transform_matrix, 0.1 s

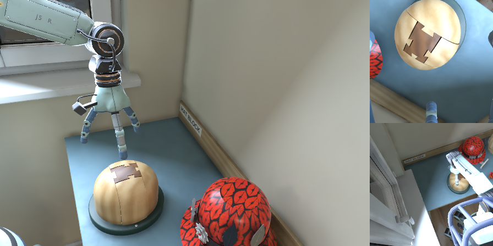R 257 -211 227, -13 -17 -98, 59 78 -22, 142, tips 0 -82 147, 71 41 147, -71 41 147. Base. Camera -171 -589 685, 75 33 -57, 45 -89 9
matrix: -0.795 0.591 -0.133 0.257 0.606 0.777 -0.170 -0.211 0.003 -0.216 -0.976 0.227; gripper: 0.142; thumb: 0.000 -0.082 0.147; index: 0.071 0.041 0.147; middle: -0.071 0.041 0.147
base: 0.000 0.000 0.000

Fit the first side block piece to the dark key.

matrix: -0.796 0.605 -0.037 0.244 0.606 0.794 -0.044 -0.202 0.002 -0.058 -0.998 0.262
